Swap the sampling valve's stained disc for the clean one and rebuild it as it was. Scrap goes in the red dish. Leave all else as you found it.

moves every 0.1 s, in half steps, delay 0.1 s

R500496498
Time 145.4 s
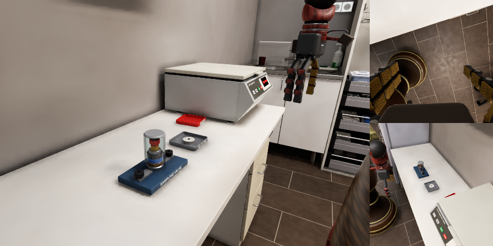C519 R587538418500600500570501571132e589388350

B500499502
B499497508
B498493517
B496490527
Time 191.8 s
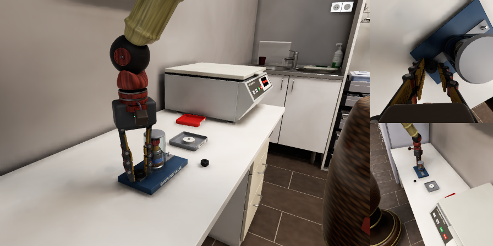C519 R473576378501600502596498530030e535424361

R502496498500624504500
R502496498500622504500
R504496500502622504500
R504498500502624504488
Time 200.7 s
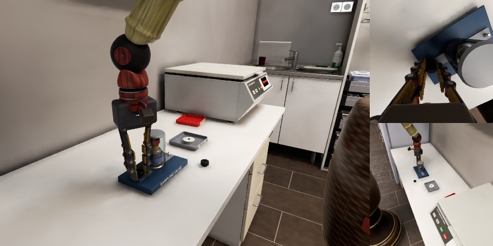C519 R473576378501600502580498560023e535423361

R502496498500376496500
R502496498500376496500
R504496498500376496500
R504496498498376496500
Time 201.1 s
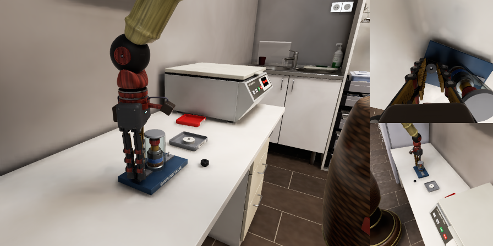C519 R472576378501600502503497600023e535423361

R504496498498378496500
R504496498498378496500
R504496498500376496500
R504494498500376496500
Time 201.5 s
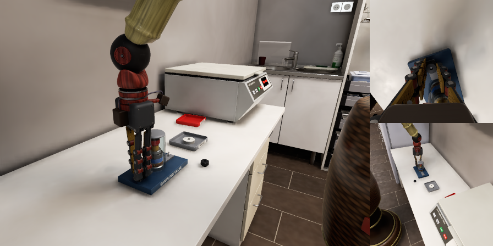C519 R472576378501600502424499565023e535423361

R504494498498376496500
R504494498498376496500
R504494498500376496500
R504494498500376496510
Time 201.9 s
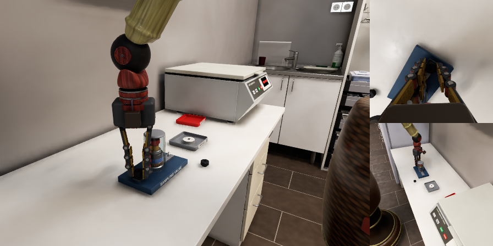C519 R472576378500600502402501482023e535423361

R504494500500376494507
R504494500500384496500
R504494500500426498500
R502496500500470498500
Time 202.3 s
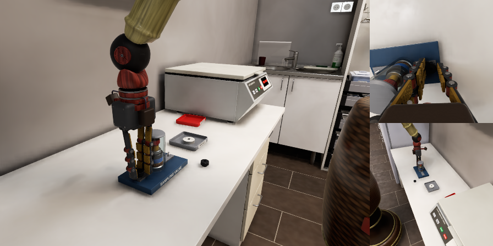C519 R473576378501600502448502415030e535423361

hold
R500498498500500500500
hold
hold
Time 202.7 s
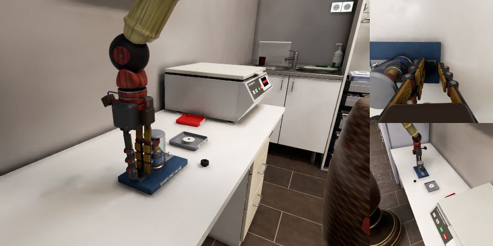C519 R472576378501600502453503412030e534423361

hold
R504496500500550502500
R504496500500600502500
R502496500502622504500
R502496500502624504500
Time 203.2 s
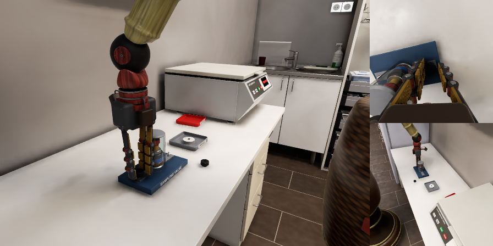C519 R473576378501600502426502433030e535423361

R502496500502624504500
R502496500502624504500
R502496500502624504500
R504496500500624504500
